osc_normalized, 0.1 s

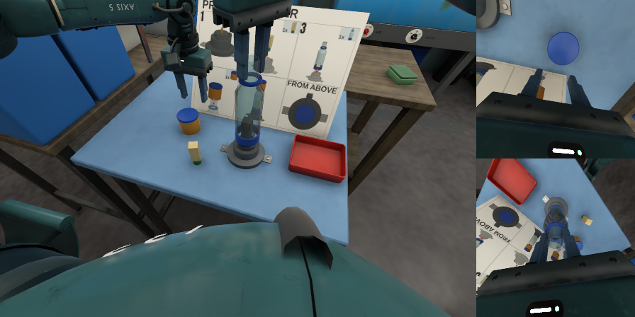R 442 79 995, 0 0 -100, -80 60 0, 29. L 544 253 846, 0 0 -100, 8 100 0, 50. Base. Head 14 51. Camera 103 18 1170, 61 15 -78, 24 -97 0

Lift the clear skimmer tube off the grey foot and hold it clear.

[0.000, -0.002, 0.133, 0.000, 0.000, 0.000, 0.69, -0.002, -0.004, 0.003, 0.000, 0.000, 0.000, 0.08, 0.000, 0.000, 0.000, 0.000, 0.000]
